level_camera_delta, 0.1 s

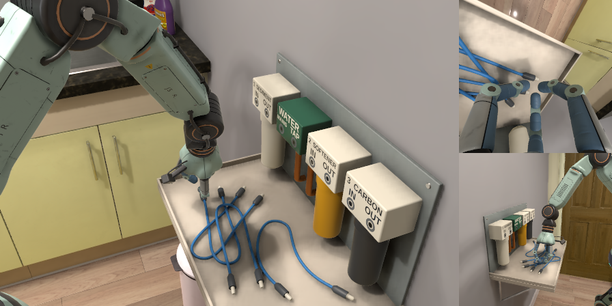R -81 663 825, -9 92 38, -21 -39 90, 15, tips 0 -19 143, 12 7 142, -12 7 142. Camera 1564, -1 58 82, 100 2 0

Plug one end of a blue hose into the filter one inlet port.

R501505501500500500517t500495503i510505505m490505505
